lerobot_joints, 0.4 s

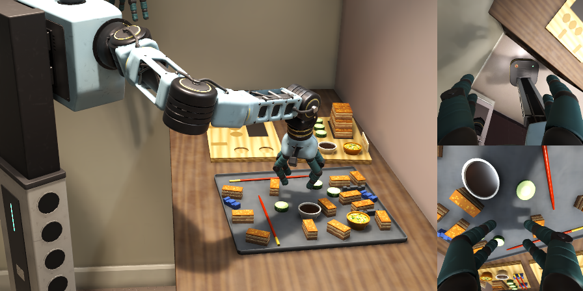R joints 108 107 -120 108 88 -68 -123, 363 -494 65, 20 12 -97, -55 84 -1, 43, tips 19 -30 132, 19 30 131, -19 30 131, -19 -30 131. L joints 148 59 -117 121 -54 97 -32, 349 218 336, 0 0 -100, 0 -100 0, 112, tips 19 66 131, 19 -66 131, -19 -66 131, -19 66 131. Torso joints 733. Base. Camera -676 -1403 789, 59 69 -43, 76 -65 2
{"right_j1.pos": 108.4, "right_j2.pos": 107.5, "right_j3.pos": -120.3, "right_j4.pos": 107.6, "right_j5.pos": 87.8, "right_j6.pos": -68.0, "right_j7.pos": -122.8, "right_grip.pos": 39, "right_thumb_x.pos": 18.6, "right_thumb_y.pos": -29.7, "right_thumb_z.pos": 131.6, "right_index_x.pos": 18.6, "right_index_y.pos": 29.7, "right_index_z.pos": 130.9, "right_middle_x.pos": -18.6, "right_middle_y.pos": 29.7, "right_middle_z.pos": 130.9, "right_ring_x.pos": -18.6, "right_ring_y.pos": -29.6, "right_ring_z.pos": 130.9, "left_j1.pos": 147.8, "left_j2.pos": 59.4, "left_j3.pos": -116.6, "left_j4.pos": 121.4, "left_j5.pos": -54.0, "left_j6.pos": 97.3, "left_j7.pos": -32.4, "left_grip.pos": 100, "left_thumb_x.pos": 18.6, "left_thumb_y.pos": 66.1, "left_thumb_z.pos": 131.0, "left_index_x.pos": 18.6, "left_index_y.pos": -66.1, "left_index_z.pos": 131.0, "left_middle_x.pos": -18.6, "left_middle_y.pos": -66.1, "left_middle_z.pos": 131.0, "left_ring_x.pos": -18.6, "left_ring_y.pos": 66.2, "left_ring_z.pos": 131.0, "t1.pos": 732.8, "forward.pos": 0.0, "left.pos": 0.0, "turn_left.pos": 0.0}

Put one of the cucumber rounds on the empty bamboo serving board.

{"right_j1.pos": 104.4, "right_j2.pos": 111.4, "right_j3.pos": -117.2, "right_j4.pos": 113.4, "right_j5.pos": 84.2, "right_j6.pos": -76.2, "right_j7.pos": -143.7, "right_grip.pos": 38, "right_thumb_x.pos": 18.6, "right_thumb_y.pos": -29.7, "right_thumb_z.pos": 130.7, "right_index_x.pos": 18.6, "right_index_y.pos": 30.0, "right_index_z.pos": 130.9, "right_middle_x.pos": -18.6, "right_middle_y.pos": 30.0, "right_middle_z.pos": 130.9, "right_ring_x.pos": -18.6, "right_ring_y.pos": -30.0, "right_ring_z.pos": 130.9, "left_j1.pos": 147.8, "left_j2.pos": 59.3, "left_j3.pos": -116.6, "left_j4.pos": 121.3, "left_j5.pos": -54.0, "left_j6.pos": 97.3, "left_j7.pos": -32.4, "left_grip.pos": 100, "left_thumb_x.pos": 18.6, "left_thumb_y.pos": 66.1, "left_thumb_z.pos": 131.0, "left_index_x.pos": 18.6, "left_index_y.pos": -66.1, "left_index_z.pos": 131.0, "left_middle_x.pos": -18.6, "left_middle_y.pos": -66.1, "left_middle_z.pos": 131.0, "left_ring_x.pos": -18.6, "left_ring_y.pos": 66.2, "left_ring_z.pos": 131.0, "t1.pos": 732.7, "forward.pos": -0.1, "left.pos": 0.1, "turn_left.pos": 0.0}
